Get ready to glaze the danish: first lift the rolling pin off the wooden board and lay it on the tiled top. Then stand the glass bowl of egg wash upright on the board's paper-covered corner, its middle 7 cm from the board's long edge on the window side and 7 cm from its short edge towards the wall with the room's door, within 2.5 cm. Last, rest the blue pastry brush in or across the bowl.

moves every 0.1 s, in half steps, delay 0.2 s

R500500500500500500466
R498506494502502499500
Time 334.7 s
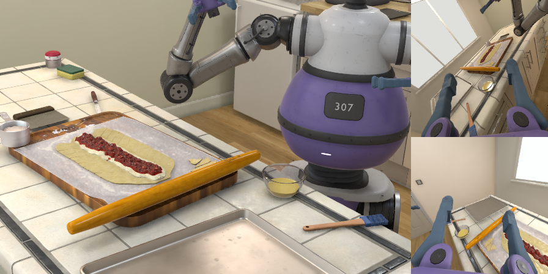C524 R508595670507507401407536496100e482668733 L611629631401507510512529595100e711682659

R496514487506502500500
R493528473514506498500
R488546456522510497500
R484560442528514495500
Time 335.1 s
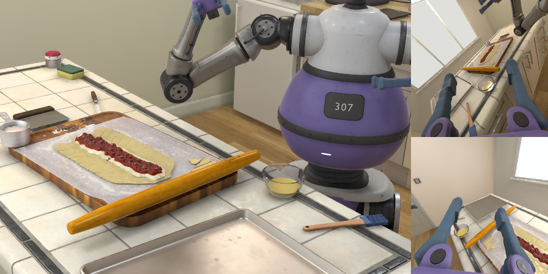C524 R507599667505512401407537500066e481668734 L611629631401507510512529595100e711682659

R481566435530514495500
R483570432532514496500
R483570432532516496500
R483570432532516496500e477438493
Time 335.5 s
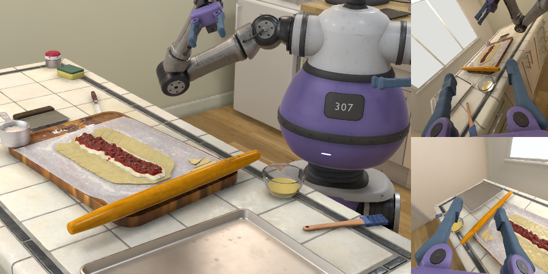C524 R504613653496535406409538518066e477661738 L611629631401507510512529595100e711682659

R481570433534516495500e483450467
R481570433534516495500e496474440
R481570433532516494500
R483570434532516494500
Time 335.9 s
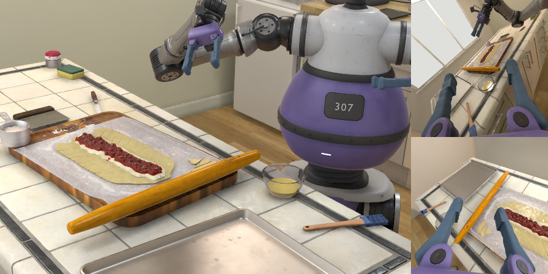C524 R499629638486558419414533538066e474651732 L611629631401507510512529595100e711682659

R485568433532514496500
R485568431532514496500
R483568432532516496500
R483568434532516496500
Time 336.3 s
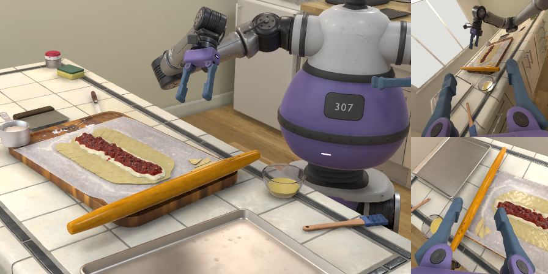C524 R496645623481576438420524555066e479652713 L611629631401507510512529595100e711682659

R485568433532516496500e537486423
R486568435532514496500e535476430
R485566440529512497500
R486562450520510498500
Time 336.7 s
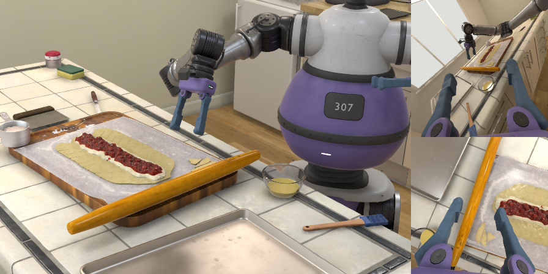C524 R492660608478590462428511569066e487650697 L611629631401507510512529595100e711682660

R489554464512508498500
R491540478506504498500
R494524487
R498514494
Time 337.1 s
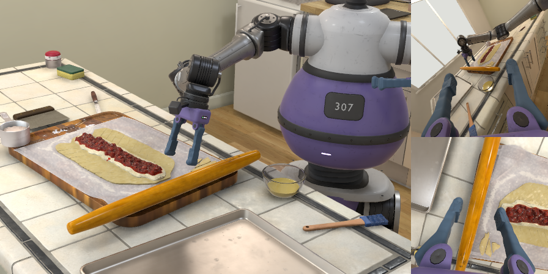C524 R489672600477594475433503574066e493649688 L611629631401507510512529595100e711682660

hold
hold
R498500501
R497510497
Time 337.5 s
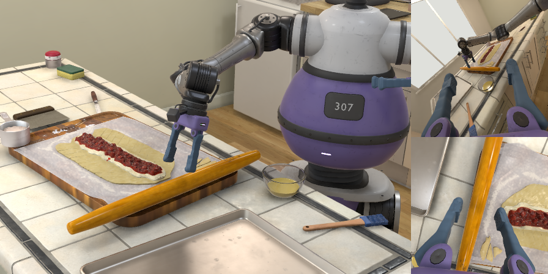C524 R489674599477594474432504574066e494650688 L611629631401507510512529595100e711682660

R494522494
R492540488
R489554485
R487552485
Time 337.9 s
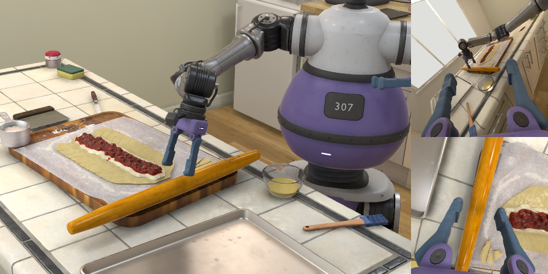C524 R487679598477594474432504574066e494651688 L611629631401507510512529595100e711682660

R489542487
R495530491
R496518495
R497508499
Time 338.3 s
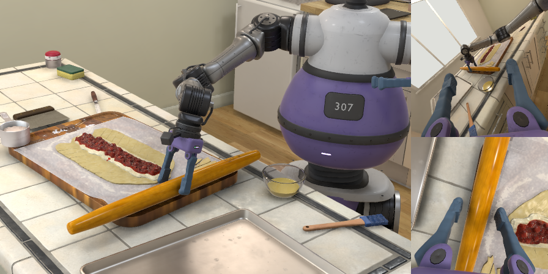C524 R485688595477594474432504574066e496654687 L611629631401507510512529595100e711682660

hold
hold
R500498500500500500460
R500498500500500500460
R500500500500500500460
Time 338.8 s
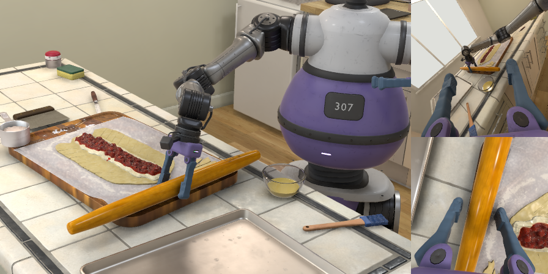C524 R485689595477594474432504574066e496654688 L611629631401507510512529595100e711682660

R500500500500500500460
R500500500500500500460
R500500500500500500490
R500498500500500500490
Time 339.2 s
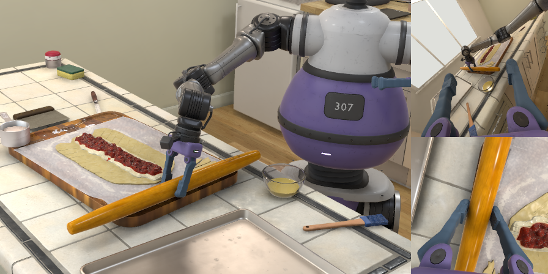C524 R485689595477594474432504574040e496654688 L611629631401507510512529595100e711682660

R500490500500500500490
R500478500
R500460500
R500452500
R502456499
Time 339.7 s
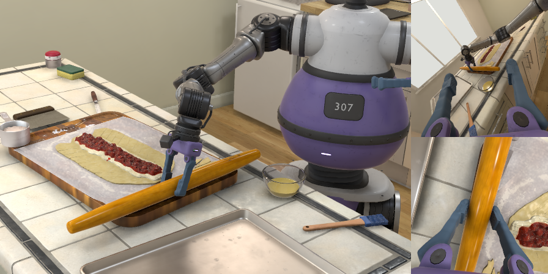C524 R485687595477594475432504574040e496652687 L610629631401507510512529595100e711682659

R502470499
R500484500
hold
hold
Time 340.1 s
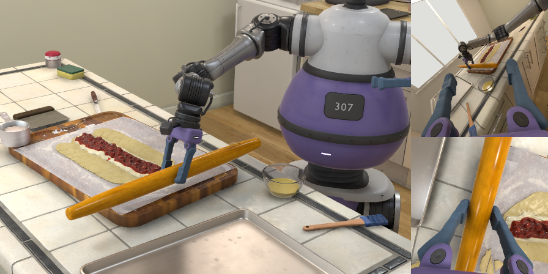C524 R485679595477594474432504573040e496649686 L611629631401507510512529595100e711682659

hold
R502496512500504500500
R502492527500512500500
R500490546500520500500
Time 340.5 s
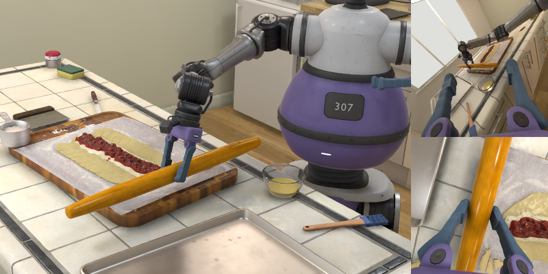C524 R485679596477594475433504574040e495650687 L611629631401507510512529595100e711682660

R500490565502526499500
R500492580502532499500e464506547
R500492586502536499500e458492553
R499494589502536499500e459484555
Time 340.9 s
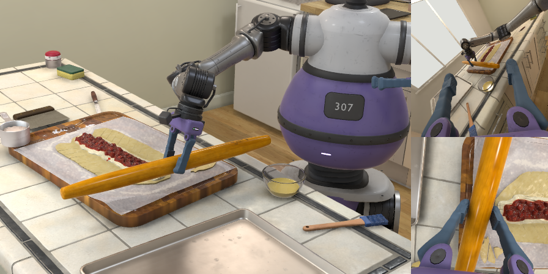C524 R485678609472594480450504586040e489652695 L611629631401507510512529595100e711682659

R499496589504536499500e459476557
R501498590504538499500e460468559
R501498590502538499500e464466558
R501498590502536499500e467466561
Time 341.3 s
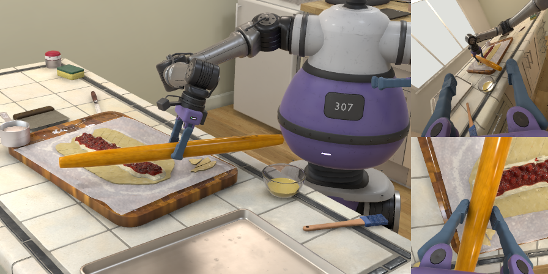C524 R485677628467594490477503597040e480647708 L610629631401507510512529595100e711682660

R501496588501536497500e472464557
R501498588501538497500e478476557
R501498590504538499500e483486558
R501498590504536499500e484486562
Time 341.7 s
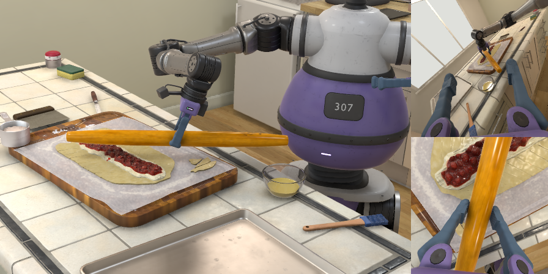C524 R485677648466594500506503600040e474641721 L611629631401507510512529595100e711682659

R501498588502536499500
R501498588502538499500
R501498590502538499500
R501500590504536499500
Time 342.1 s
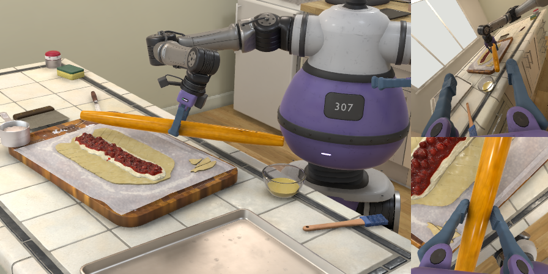C524 R485677667468594510535502594040e471637735 L610629631401507510512529595100e711682659

R501506588504536499500
R502516585502536499500
R501528584502536499500
R501542571502530499500
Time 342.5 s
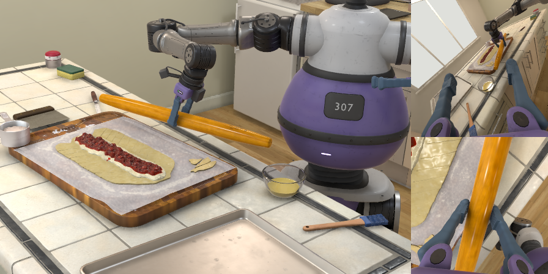C524 R485680687473594519560501580040e470630750 L610629631401507510512529595100e711682659

R502554554502522499500
R501554531503512501500
R500548513500506500500
R501534504500502500500
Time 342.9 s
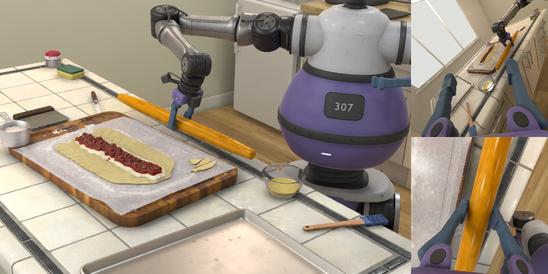C524 R485691699477594525573500568040e472624759 L611629631401507510512529595100e711682659

R501520502500500500517
R502508499
R500502500
hold
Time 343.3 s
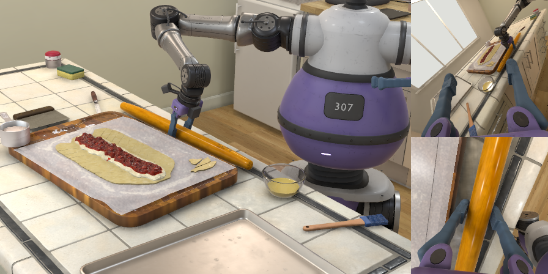C524 R485697699477594525574500568048e472625759 L611629631401507510512529595100e711682659

hold
hold
hold
hold
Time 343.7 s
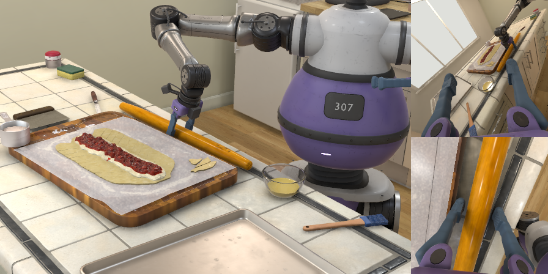C524 R485697699477594525574500568058e472625759 L611629631401507510512529595100e711682659

hold
R501486497
R503472495
R508450491
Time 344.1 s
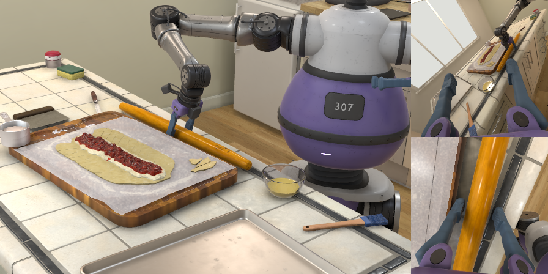C524 R485696699477594525574500568058e472625759 L611629631401507510512529595100e711682659

R517430486500498500478
R532428469496490499500
R549440451491484497500
R564462438488478495500
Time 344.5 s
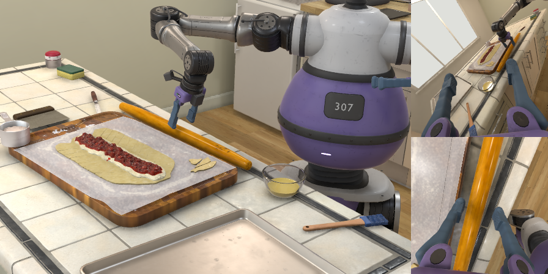C524 R489682695476595523571501570055e471626757 L611629631401507510512529595100e711682659

R574482430486474494500
R580492427484472495500
R580492427484472495500
R578492427484472495500e513532410
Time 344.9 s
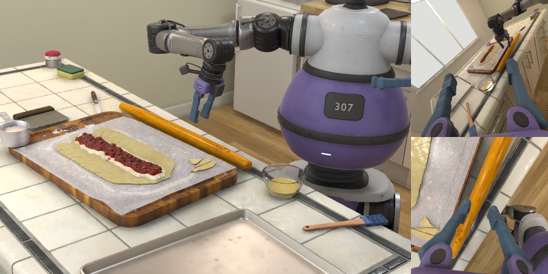C524 R505677681477597508557507582036e470636740 L611629631401507510512529595100e711682659

R578492427483472493500e514512418
R578492427483472493500e518510419
R578492429482472495500e521506422
R578492429482472495500e525500425
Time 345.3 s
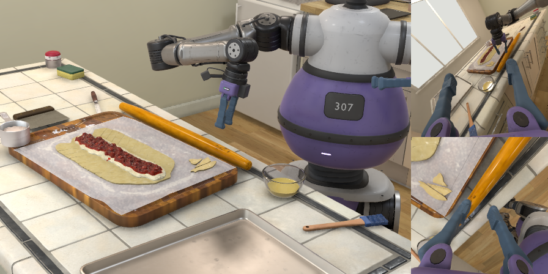C524 R522675664481598491539516591036e474641720 L611629631401507510512529595100e711682659

R578492427483472493500e531502427
R578492427483472493500
R578492429481472493500
R573498433484474495500
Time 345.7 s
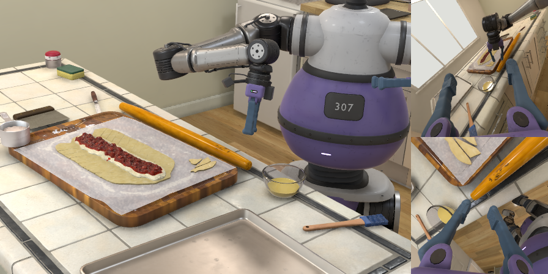C524 R540673648489596475520526594036e481642703 L611629631401507510512529595100e711682659

R564504438486476496500
R546516448488482495500
R530524461492488496500
R514524477
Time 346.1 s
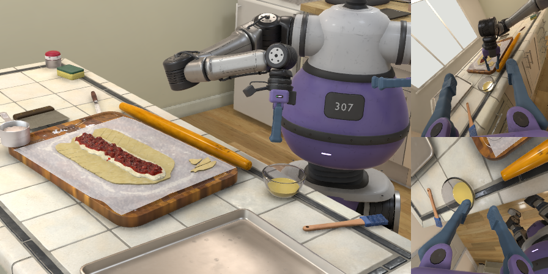C524 R554674635497593464504536593036e489645693 L611629631401507510512529595100e711682659

R503520489
R499512496
hold
hold
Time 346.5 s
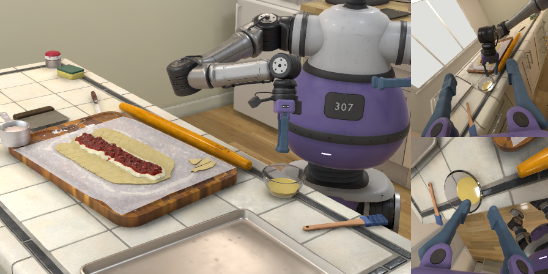C524 R556678631499593463502537593036e490648692 L611629631401507510512529595100e711682660

hold
R501506496
R500516494
R501530489
R501540485
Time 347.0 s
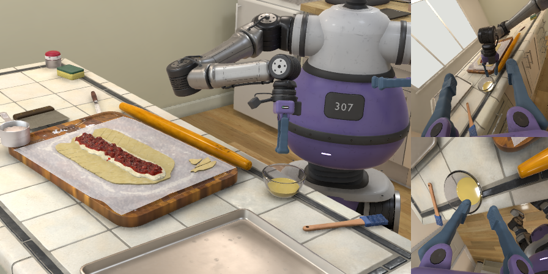C524 R556679631499593463502537593036e490648692 L611629631401507510512529595100e711682659

R501540485
R500532487498500501500
R499522492
R498512494
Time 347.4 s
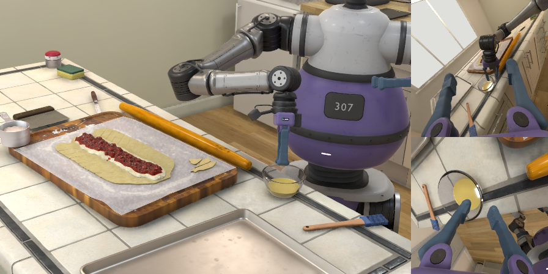C524 R556687628499593463502537593036e491652692 L611629631401507510512529595100e711682659

hold
hold
R500500500500500500464
hold
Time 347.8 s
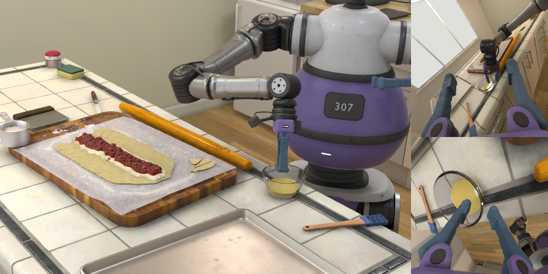C524 R556689627499593463502537593036e492653692 L611629631401507510512529595100e711682659

hold
hold
hold
hold
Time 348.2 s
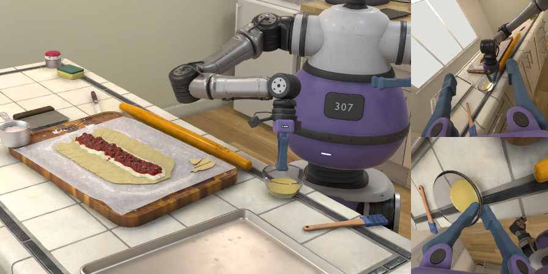C524 R556689627499593463502537593003e492653692 L611629631401507510512529595100e711682659

R500498500
R500490500
R500478500e496484495
R502462499
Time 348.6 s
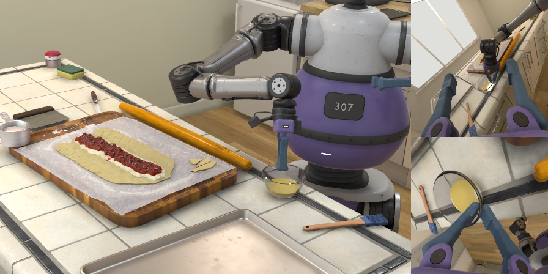C524 R556689627499593463502537593003e492653692 L611629631401507510512529595100e711682659

R500450500
R500454500
R500470500
R500486500
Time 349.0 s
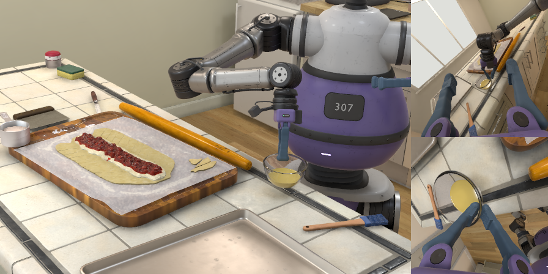C524 R556680627499593463502537593003e491648690 L611629631401507510512529595100e711682659

hold
R500498500
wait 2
R491498497
R479498494497504499500
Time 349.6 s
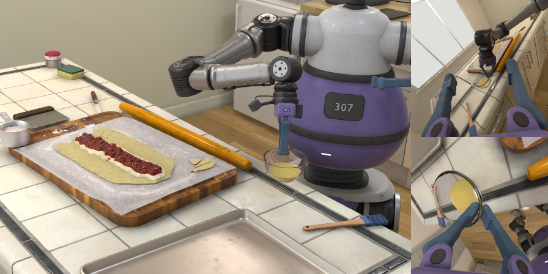C524 R556678627499593463502537593003e492647690 L611629631401507510512529595100e711682659

R460498487497508499500
R444496482500510500500
R423494476500512500500
R407494471498516501500
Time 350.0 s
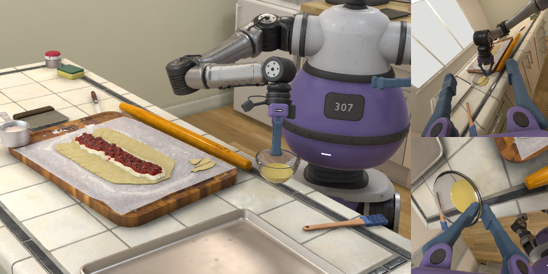C524 R547678624498593463507537593003e488647693 L611629631401507510512529595100e711682659

R399494467498518501500
R397494466499518503500
R397492466498518501500e483480520
R397492467498518501500e486482517
